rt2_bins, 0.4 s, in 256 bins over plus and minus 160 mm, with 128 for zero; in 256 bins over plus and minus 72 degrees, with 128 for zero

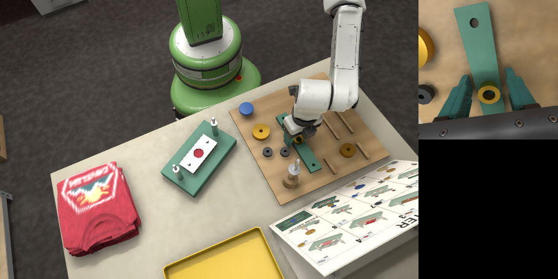R 777 94 823, 0 0 -100, -11 99 0, 51. Base. Camera 1125 -199 1660, -46 4 -89, 28 95 -10

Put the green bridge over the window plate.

0 128 128 128 128 128 128 178 128 128 128
